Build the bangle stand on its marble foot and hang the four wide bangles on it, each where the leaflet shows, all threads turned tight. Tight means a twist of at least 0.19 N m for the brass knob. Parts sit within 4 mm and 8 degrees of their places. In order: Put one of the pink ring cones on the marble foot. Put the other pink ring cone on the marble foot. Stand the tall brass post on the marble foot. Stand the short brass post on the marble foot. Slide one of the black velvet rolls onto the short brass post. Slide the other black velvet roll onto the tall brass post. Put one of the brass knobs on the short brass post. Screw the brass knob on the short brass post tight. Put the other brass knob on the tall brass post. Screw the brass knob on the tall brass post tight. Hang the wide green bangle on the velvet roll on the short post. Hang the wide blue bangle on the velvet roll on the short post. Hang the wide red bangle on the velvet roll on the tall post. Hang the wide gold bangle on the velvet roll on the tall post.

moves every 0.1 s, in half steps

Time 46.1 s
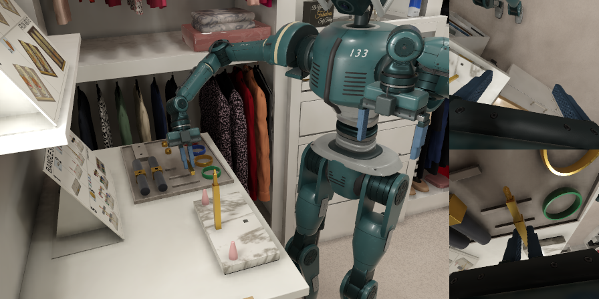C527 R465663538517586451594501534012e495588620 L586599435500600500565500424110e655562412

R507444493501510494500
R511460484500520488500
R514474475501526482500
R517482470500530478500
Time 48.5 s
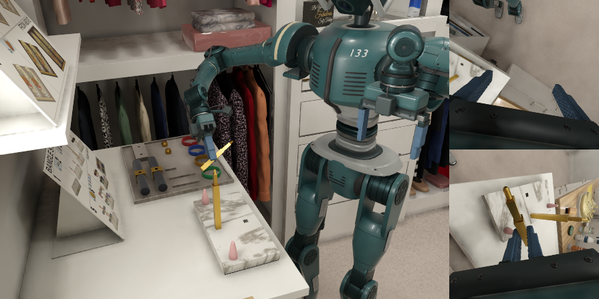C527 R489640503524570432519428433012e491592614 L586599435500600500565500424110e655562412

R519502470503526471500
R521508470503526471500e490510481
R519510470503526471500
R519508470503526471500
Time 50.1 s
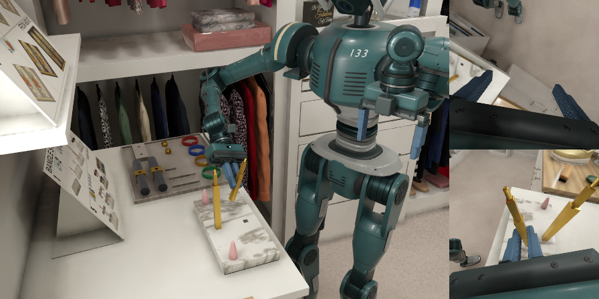C527 R506648478527555421418470451012e487607596 L586599435500600500565500424110e655562412

R519510472504522469500
R519508470504520467500
R519510472504520469500
R516516477504516475500
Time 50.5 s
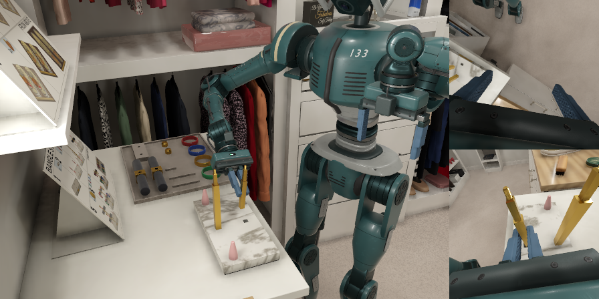C527 R510650472528552419408492463012e489613591 L586599435500600500565500424110e655562412

R511522484503512481500
R506524491502508487500
R503520495
R500510500
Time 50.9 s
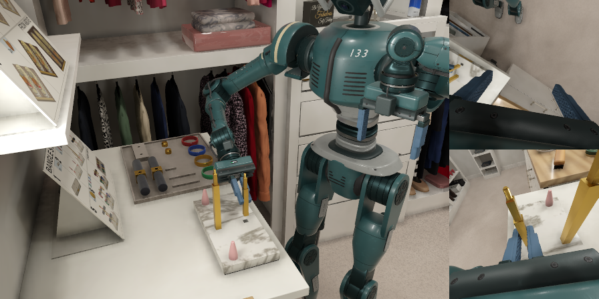C527 R511655470528550418405499467012e490617589 L586599435500600500565500424110e655562412

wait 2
R500500500
hold
R500504500e497494496
R500508498
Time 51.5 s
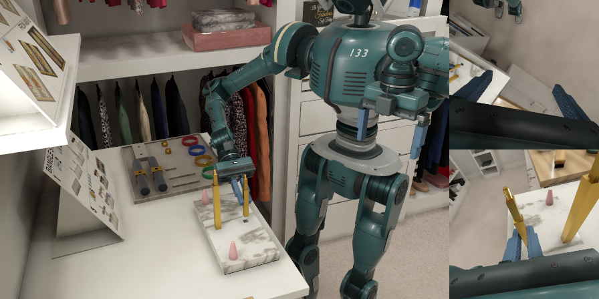C527 R511656470528551418406499467012e490616589 L586599435500600500565500424110e655562412

R498510498
R500510500
R500508500
R500508500
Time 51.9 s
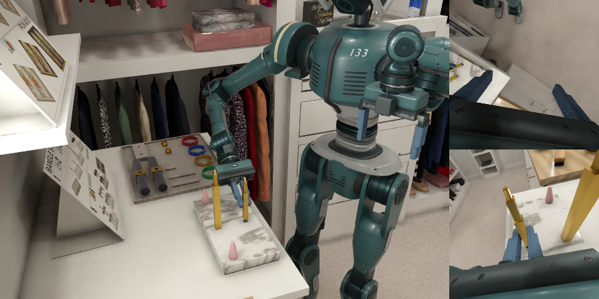C527 R511657470528550418406499467012e490617588 L586599435500600500565500424110e655562412

R500508500
R500510500
R500510500
R500510500
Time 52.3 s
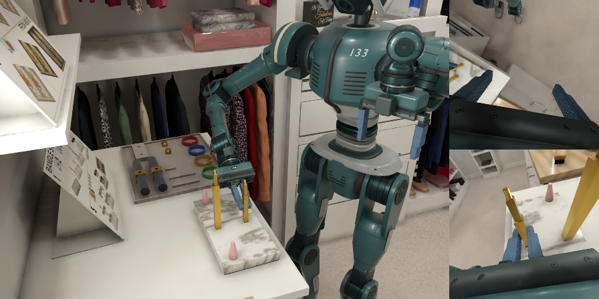C527 R511659470528550418406499467012e491617588 L586599435500600500565500424110e655562412

R500510500
R500512500
R498516500
R500500498500500500500
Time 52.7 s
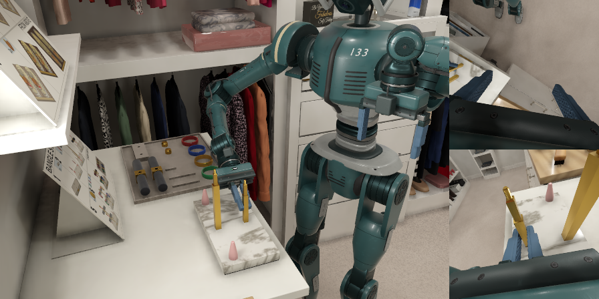C527 R511660470528549418406499467012e491618588 L586599435500600500565500424110e655562412

R500500498502500500500
hold
hold
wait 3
R500500500
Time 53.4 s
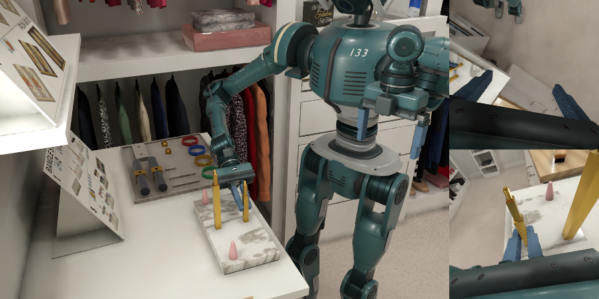C527 R511660470528551418406500467012e491618588 L586599435500600500565500424110e655562412

R500504500
R500508498
R500512498
R500512498
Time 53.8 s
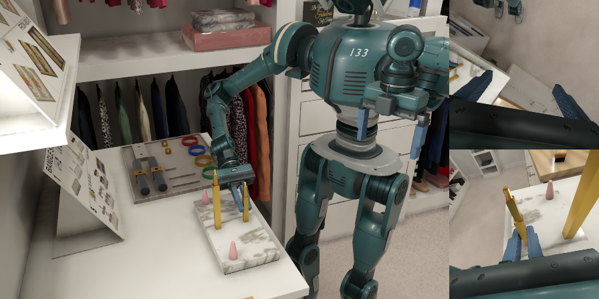C527 R511661470528550418406499467012e491618588 L586599435500600500565500424110e655562412

R500514498
R500512498
R500512498
R500512498
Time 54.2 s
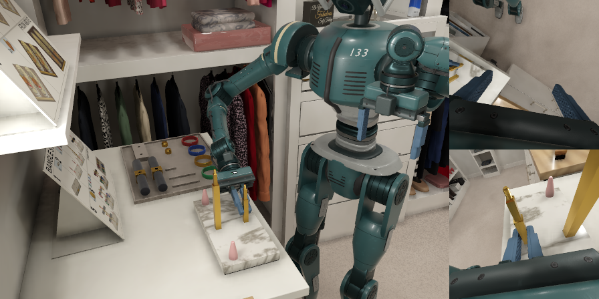C527 R511664470528550418406499467012e492619588 L586599435500600500565500424110e655562412

R500512498
R500510498
hold
hold
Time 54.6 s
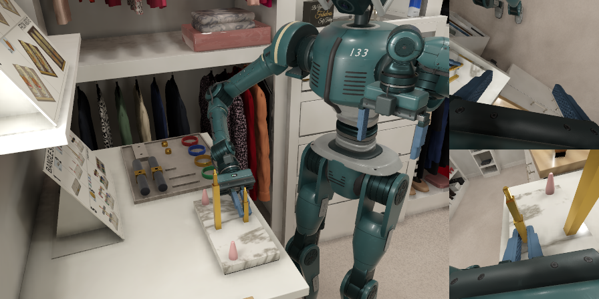C527 R511665470528550418406499467012e492620587 L586599435500600500565500424110e655562412

hold
R500500498500500500512
hold
hold
hold
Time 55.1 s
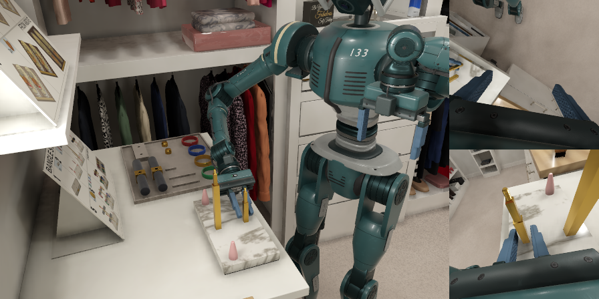C527 R511665469528550418406499467024e492620587 L586599435500600500565500424110e655562412

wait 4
R498502502
hold
hold
hold
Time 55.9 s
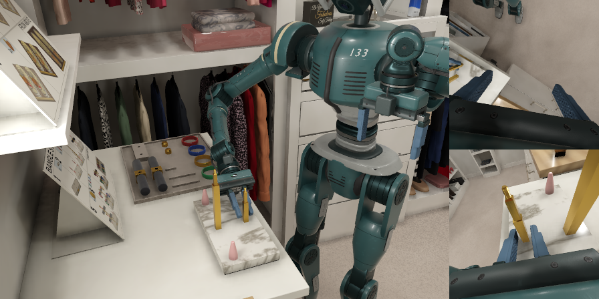C527 R510666470528550418406499467024e492620587 L586599435500600500565500424110e655562412

R499496504
R496492513
R493486526
R488480537500500500525
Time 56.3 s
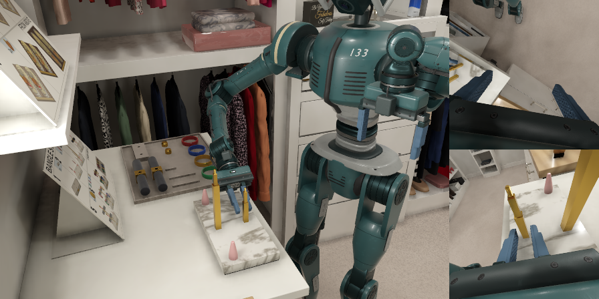C527 R509663474528550418406499467024e492618590 L586599435500600500565500424110e655562412

R481474552504500501500
R473472566509500502500
R463472578515500505500
R459476587522498508500
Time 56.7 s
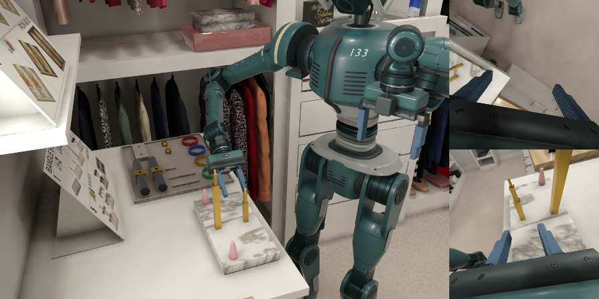C527 R503658488526558423405499467049e491609602 L586599435500600500565500424110e655562412

R452480594528498509500
R449484597530500511500
R443488598533500512500
R436492593535500512500
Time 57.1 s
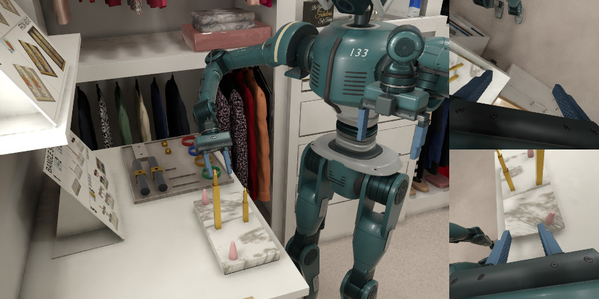C527 R491654509520576438406498467049e492595613 L586599435500600500565500424110e655562412

R424498585536500510500
R414506577535498512500
R404512564535498512500
R397516560535500512500e483500477
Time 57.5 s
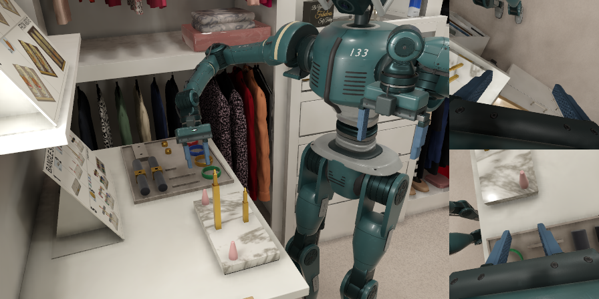C527 R473656524514590459406499466049e492590616 L586599435500600500565500424110e655562412

R394518554535500512500
R396518552535500512500
R396518552535500512500
R398518551533500512500
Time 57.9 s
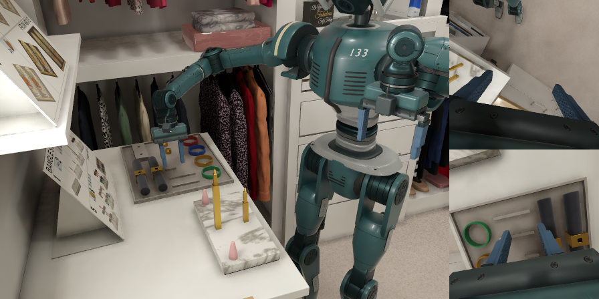C527 R450659536506598483406500466049e488592608 L586599435500600500565500424110e655562412

R411516545528500511500
R427512536524500510500
R447508524518500507500
R468506514511500504500
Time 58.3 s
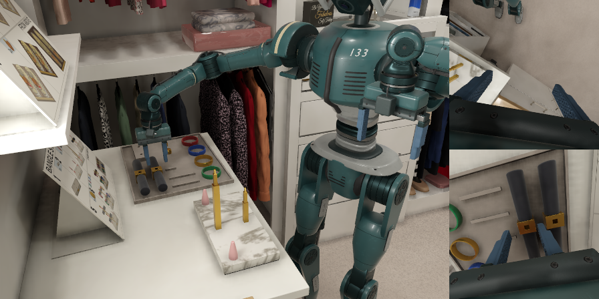C527 R436661542501600497406500466049e485594600 L586599435500600500565500424110e655562412

R485502507507500503500
hold
hold
hold
hold
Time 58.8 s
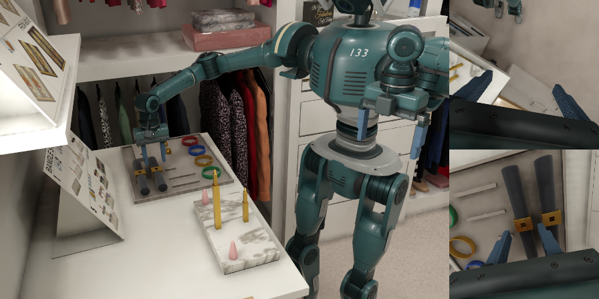C527 R435661543500600500406500466049e484595599 L586599435500600500565500424110e655562412

R500510500
R502520500
R504532499
R504542499498500500500
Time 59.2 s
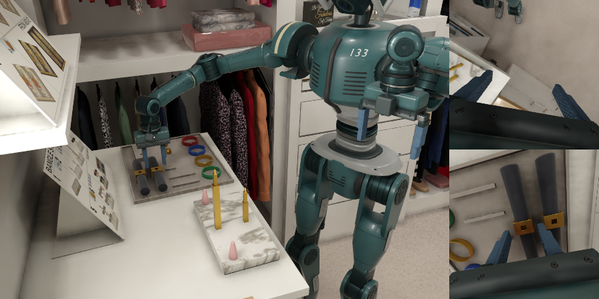C527 R436665543500600500406500466049e484596599 L586599435500600500565500424110e655562412

R502544500
R500540500e498508490
R500528498
R500516498
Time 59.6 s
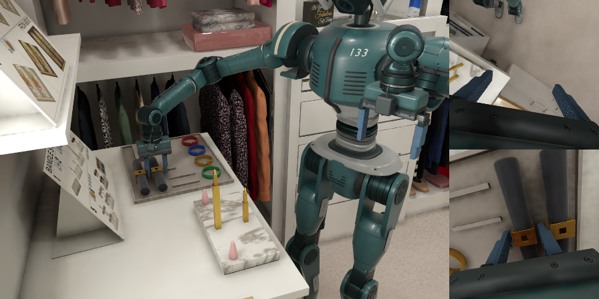C527 R436673543500600499406499466049e484598597 L586599435500600500565500424110e655562412

R500508502
hold
R500500500
R500500500500500500460
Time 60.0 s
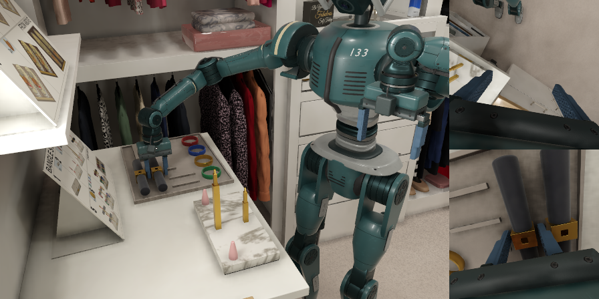C527 R436674543500600499406499466049e484599597 L586599435500600500565500424110e655562412

R500500500500500500460
R500500500500500500460
R500500500500500500461
hold
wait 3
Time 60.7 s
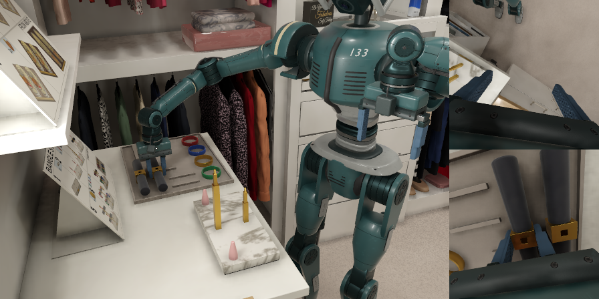C527 R436674543500600499406499466036e484599597 L586599435500600500565500424110e655562412

R500490500
R500478500
R500460500
R502446500500498500500
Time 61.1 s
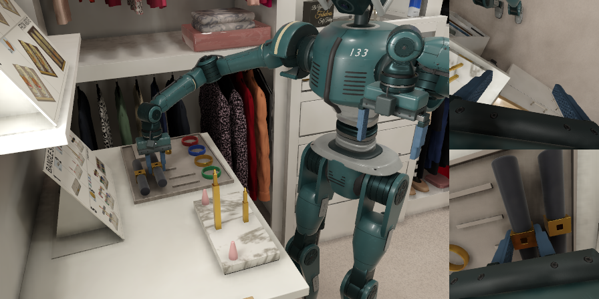C527 R436669543500600499406499466036e484597598 L586599435500600500565500424110e655562412

R506438499500494500500
R511440496500490500500
R523454494500482500500
R533466492502472500500
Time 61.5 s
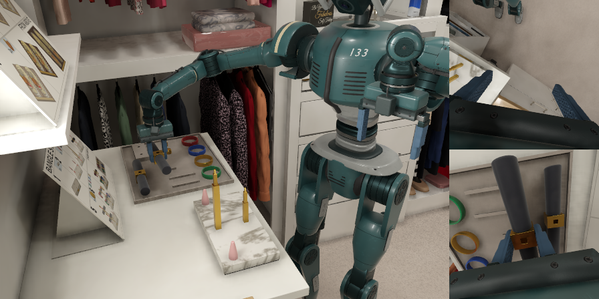C527 R440658542499600499410499456036e485593602 L586599435500600500565500424110e655562412

R541474488500466500500
R544478486500462498500
R546482485500462498500
R544482486500462500500
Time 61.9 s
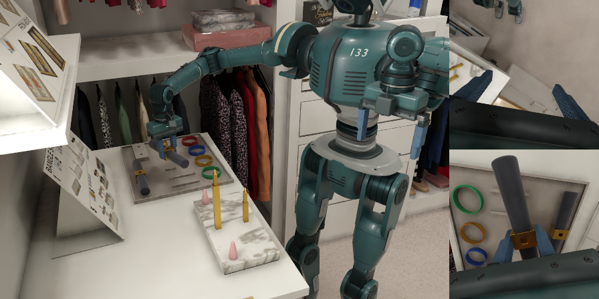C527 R449653539500600499426499433036e486591605 L586599435500600500565500424110e655562412

R546482487500462500500
R548482487500460500500
R546482485500460500500
R544482486502462498500
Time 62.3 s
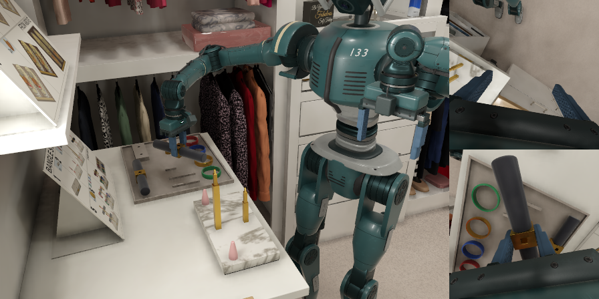C527 R459649537499600499448499414036e486590607 L586599435500600500565500424110e655562412

R546482485502462498500
R546482483500460500500
R543482480500462500500e495490495
R540484474500462498500e491494485
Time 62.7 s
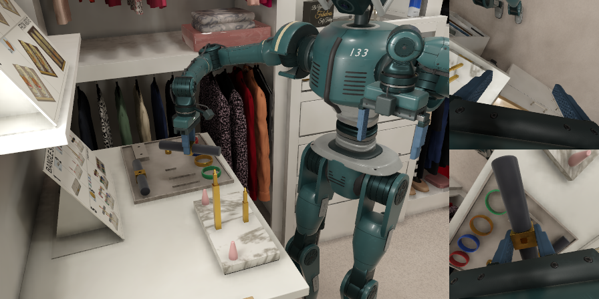C527 R469646533500600499475499403036e486589606 L586599435500600500565500424110e655562412

R539486468500460498500
R536488465500460500500
R534488465500462500500
R536488465500462500500
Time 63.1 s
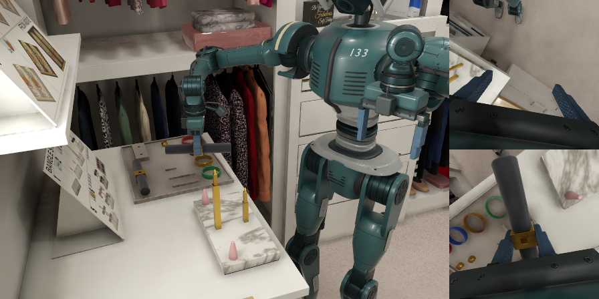C527 R476643526500600499504499400036e484590601 L586599435500600500565500424110e655562412

R536488465500462500500
R536488465500462500500
R536488465500460498500
R534488465500460500500
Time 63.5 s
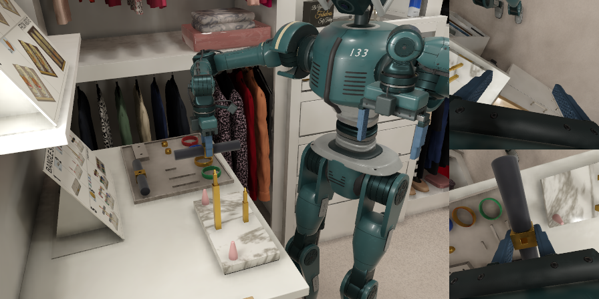C527 R484641518500600500533500406036e481591594 L586599435500600500565500424110e655562412

R534488463500462500500
R536488465500462500500
R536486465500462500500
R536486465500462500500
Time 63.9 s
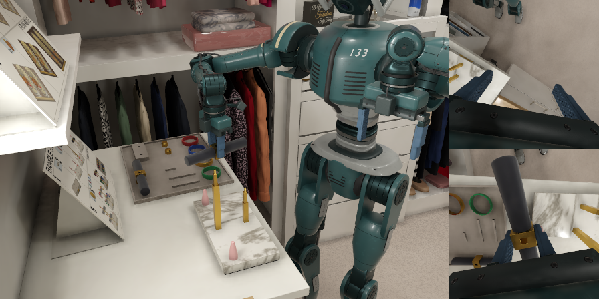C527 R492638511500600500558500419036e479593585 L586599435500600500565500424110e655562412

R536488463500462498500
R536488463500460498500
R534488465500460500500
R534488465500462500500e495490452
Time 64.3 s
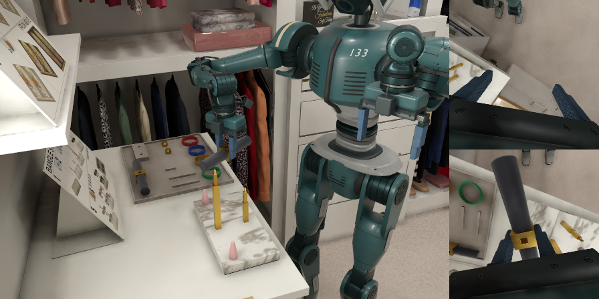C527 R500636503500600500580500440036e478593575 L586599435500600500565500424110e655562412

R536488463500462500500e497492450
R536486463500462500500
R536488465500460500500
R534488465500462500500
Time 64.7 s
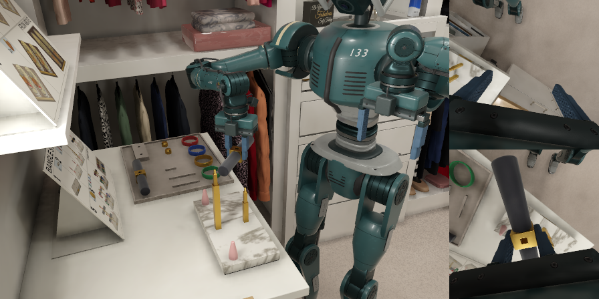C527 R507633495500600501594500465036e478592564 L586599435500600500565500424110e655562412

R530490462500462500500
R523492459500460500500
R514498455498460500500
R505502452498462498500
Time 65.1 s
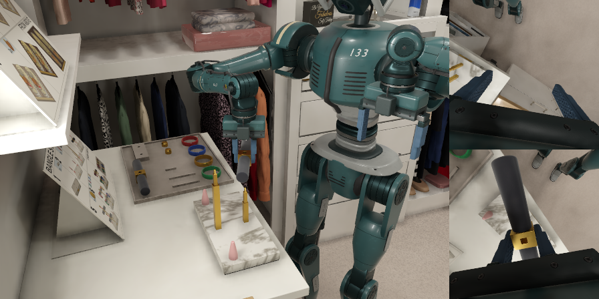C527 R511632486500600500600500493036e480591554 L586599435500600500565500424110e655562412

R499504449500462498500
R495506448500462500500
R495508450500464502500
R496510454498466500500
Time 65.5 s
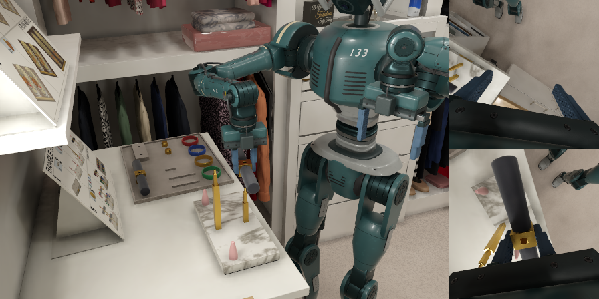C527 R511634475500600501598500521036e482591544 L586599435500600500565500424110e655562412

R497514464498472500500
R498520476500480500500
R499520486500490500500
R499516494500496500500
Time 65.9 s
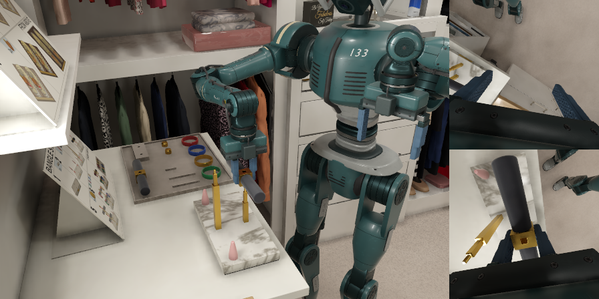C527 R510638471500600501594499533036e484592540 L586599435500600500565500424110e655562412

R500508500
hold
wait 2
R500502500
R502504502
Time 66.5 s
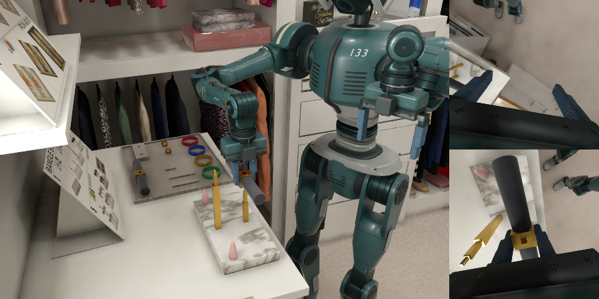C527 R510639471500600501594499534036e485593540 L586599435500600500565500424110e655562412

R502508502498502500500
R502508502
R502510502
R500510502
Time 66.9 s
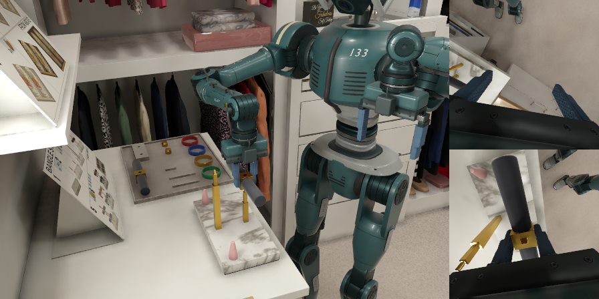C527 R511641471500600500594500533036e485594541 L586599435500600500565500424110e655562412

R500510502
R500508500
R500508500
R500510500
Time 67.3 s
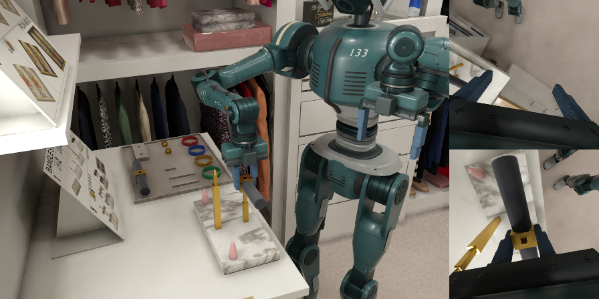C527 R511643471500600500594500533036e485595541 L586599435500600500565500424110e655562412

R500510500
R500510500
R500510500
R500510500
